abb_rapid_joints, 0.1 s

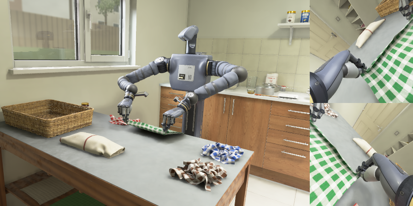R joints 53 46 -66 100 30 -49 47, 627 -173 67, 24 7 -97, 93 25 25, 0, tips 15 43 124, 25 49 125, 7 49 127, -10 43 56, -22 42 51. L joints 89 35 -116 88 38 -23 66, 660 108 69, 22 -12 -97, -85 47 -25, 0, tips 14 -45 124, 24 -48 125, 6 -51 125, -10 -43 56, -22 -42 51. Torso joints 680. Base. Camera 1751 604 463, -87 -45 -21, -47 88 4
T_ROB_R: MoveAbsJ [52.6,45.8,-66.1,100.1,29.6,-49.2,47.1], vmax, fine, tool0;
T_ROB_R: g_MoveTo 0.0;
T_ROB_R: Set_thumb [14.8,43.2,124.0];
T_ROB_R: Set_index [24.8,49.1,125.4];
T_ROB_R: Set_middle [6.6,48.6,126.6];
T_ROB_R: Set_ring [-9.8,42.9,55.7];
T_ROB_R: Set_little [-21.8,41.5,50.9];
T_ROB_L: MoveAbsJ [89.3,35.4,-116.0,87.6,37.5,-22.9,65.8], vmax, fine, tool0;
T_ROB_L: g_MoveTo 0.0;
T_ROB_L: Set_thumb [14.0,-45.0,123.7];
T_ROB_L: Set_index [24.5,-47.9,125.0];
T_ROB_L: Set_middle [6.4,-50.8,125.3];
T_ROB_L: Set_ring [-10.2,-43.1,55.9];
T_ROB_L: Set_little [-22.0,-41.7,50.7];
Set_torso [680.2];
Set_base [0.0,0.0,0.0];

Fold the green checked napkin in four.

T_ROB_R: MoveAbsJ [55.3,42.6,-66.3,92.2,33.1,-46.5,42.5], vmax, fine, tool0;
T_ROB_R: Set_thumb [20.2,80.8,101.8];
T_ROB_R: Set_index [16.3,28.8,114.6];
T_ROB_R: Set_middle [2.9,28.1,112.3];
T_ROB_R: Set_ring [-10.7,42.6,55.8];
T_ROB_R: Set_little [-21.4,41.5,51.0];
T_ROB_L: MoveAbsJ [91.1,29.9,-119.9,78.4,45.5,-17.6,61.7], vmax, fine, tool0;
T_ROB_L: Set_thumb [20.6,-81.7,101.5];
T_ROB_L: Set_index [17.1,-29.7,115.5];
T_ROB_L: Set_middle [3.8,-31.9,113.2];
T_ROB_L: Set_ring [-10.6,-42.9,55.6];
T_ROB_L: Set_little [-21.5,-41.5,50.9];
